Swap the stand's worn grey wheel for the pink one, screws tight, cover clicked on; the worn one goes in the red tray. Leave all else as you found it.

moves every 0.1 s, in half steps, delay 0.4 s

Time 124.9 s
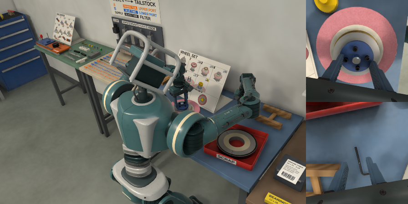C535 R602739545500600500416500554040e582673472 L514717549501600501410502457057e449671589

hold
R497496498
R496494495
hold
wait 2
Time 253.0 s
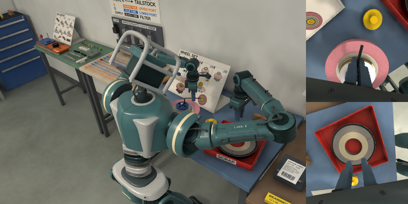C535 R577700486500600501428500430020e587649411 L532712550499600499476498403004e464646581

hold
hold
L496500495501512503500
L493500491501524503500
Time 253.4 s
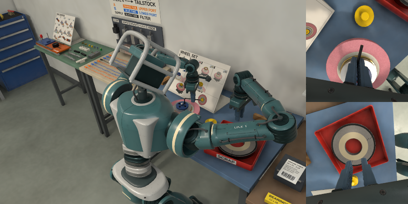C535 R577700486500600501428500430020e587649411 L531712548499600498461498408004e464646581

L493500489502530501500
L492500490500528500500
L492500493499518502500
hold
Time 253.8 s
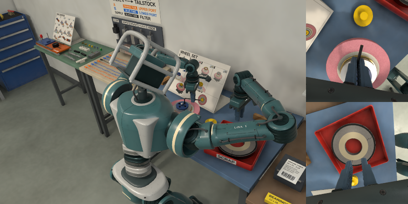C535 R577700486500600501428500430020e587649411 L531712547499600499458498409004e464646581

hold
L495502497499510502500
L494502494499514502500
L494502494501514503500
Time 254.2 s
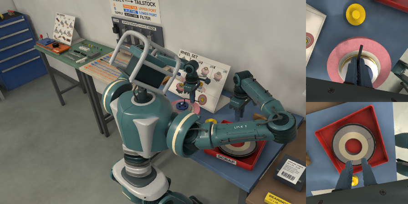C535 R577700486500600501428500430020e587649411 L530712546499600499444499417004e464646581

hold
hold
L499502502499496502500
L501502505499484502500
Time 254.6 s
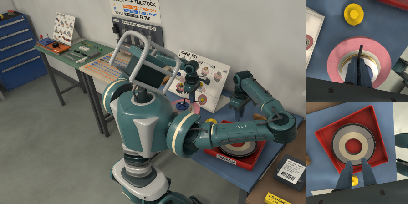C535 R577700486500600501428500430020e587649411 L530712545499600499441498420004e464647581

L504502509500478500500
L504500509502476501500e499492497
L503494507e500488496
L501484503500494500500
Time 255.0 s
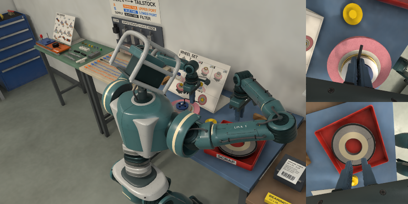C535 R577700486500600501428500430020e587649411 L530712545498600499440498420004e464647581

L496474500500490500500
L491472495500480500500
L481482489502462501500
L473494486502448501500
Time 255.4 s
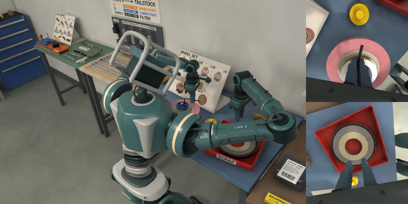C535 R577700486500600501428500430020e587649411 L531712547498600499452498412004e464646581

L477508488500456500500
L486516492500472500500
L495512497
L498504499499496502500
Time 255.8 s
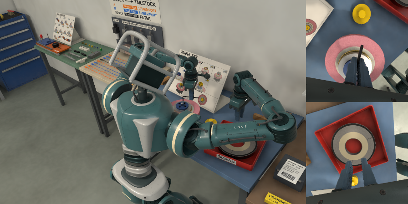C535 R577700486500600501428500430020e587649411 L528707546498600499468499405004e462643581

Le498494499
L500500500500500500500
hold
hold
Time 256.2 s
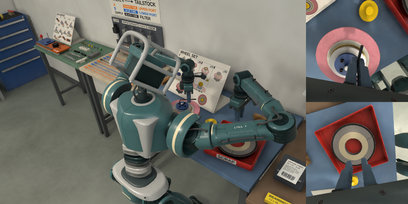C535 R577700486500600501428500430020e587649411 L525709544499600499491499400004e460642581

L497506501
L497512501
L499512502
L499510502
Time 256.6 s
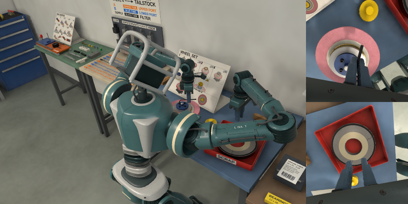C535 R577700486500600501428500430020e587649411 L525709544498600499492499400004e460641581

L499508502
L500508500500502500500
L499506497500508500500
L497506493500514500500
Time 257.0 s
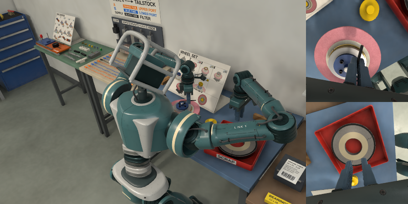C535 R577700486500600501428500430020e587649411 L524711544498600499491499400004e460642581

L498504492500518500500
L496504491500520500500
L496504491501520498500
L496504491498522499500
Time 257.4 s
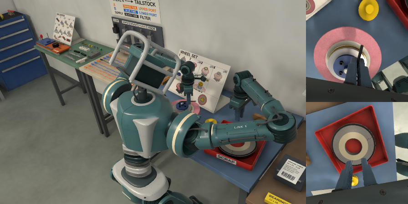C535 R577700486500600501428500430020e587649411 L524712544498600499487499401004e461643581

L495504490498524499500
L495500490500520500500e501496498
L496500495500512500500
hold
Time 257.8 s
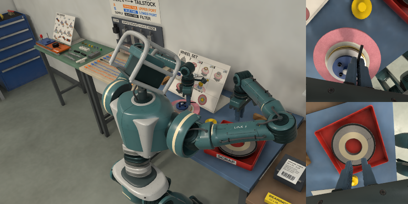C535 R577700486500600501428500430020e587649411 L524713541499600499470499404004e461644582

hold
L496502495501514503500
L492502490501528503500
L491502488500532500500
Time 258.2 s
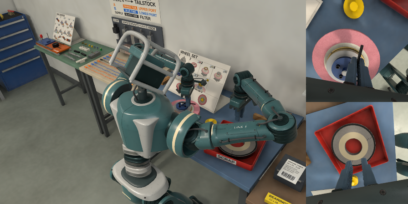C535 R577700486500600501428500430020e587649411 L524713540499600499461499408004e461644581

L490500489500530500500
L492502493499520502500
L495502497
L496502500501504503500
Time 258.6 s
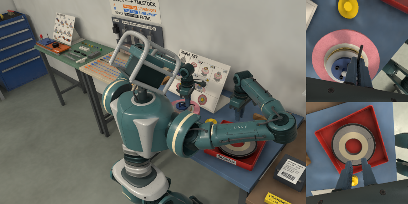C535 R577700486500600501428500430020e587649411 L523713539499600500450499414004e462644581

hold
L497502498501506503500
L493502496501516503500
L491502492500524500500
L491502495500518500500e502496497
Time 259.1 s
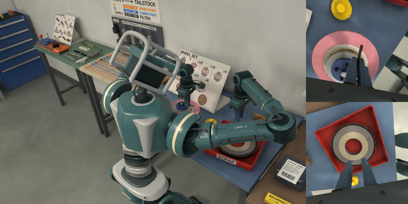C535 R577700486500600501428500430020e587649411 L522712538499600500441499419004e462645582

hold
L497504498501504503500
hold
hold
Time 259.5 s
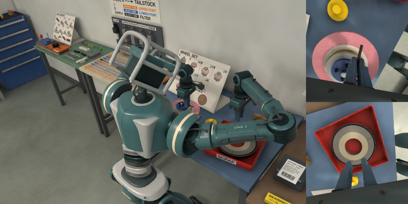C535 R577700486500600501428500430020e587649411 L521712537500600500433500426004e462645582

L493502496499510502500
L491502495499516502500
L491502495501514503500
L493502496501510503500
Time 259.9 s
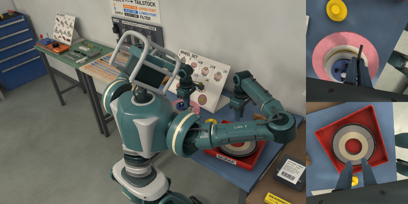C535 R577700486500600501428500430020e587649411 L521712537499600500433500426004e462644581

hold
hold
L497502501501494503500
L501502505499484502500
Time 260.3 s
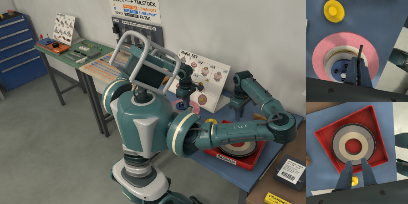C535 R577700486500600501428500430020e587649411 L521712536499600500428500430004e462645582

L505502508499478502500
L505502508501478503500
L501494505502486501500
L500484504500496500500
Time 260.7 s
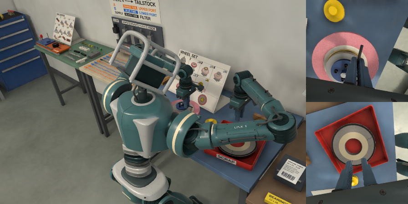C535 R577700486500600501428500430020e587649411 L521712536499600500431499428004e462645581

L497474510500510500500
L496472519500522500500
L496490523500528500500
L494510525500528500500e487506506
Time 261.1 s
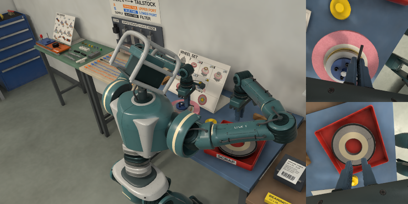C535 R577700486500600501428500430020e587649411 L522711538498600500440499420004e462644581

L496512514499516502500
L500502504500504500500
hold
hold
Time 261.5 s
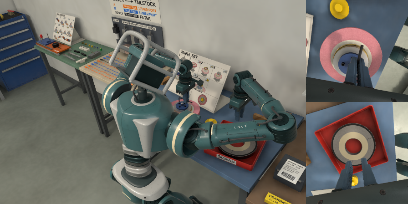C535 R577700486500600501428500430020e587649411 L521708541498600500427499431004e459644582

L499506502
L496512502
L497512501
L500510500
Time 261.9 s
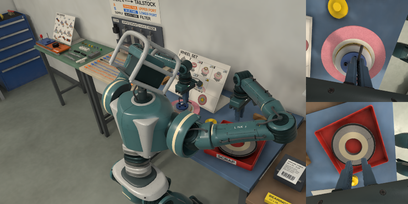C535 R577700486500600501428500430020e587649411 L520709543498600500424498435004e458644583

L500510500
L500510500500502500500
L497506498500508500500
L495502497500516500500
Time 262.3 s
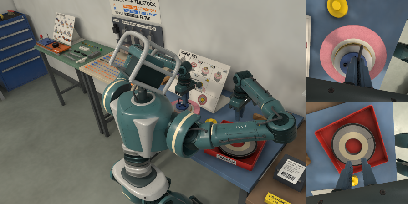C535 R577700486500600501428500430020e587649411 L520712543498600500424498434004e458646583

L493502496500518500500
L493502496500518500500
L491502495500520500500
L490502497497522501500
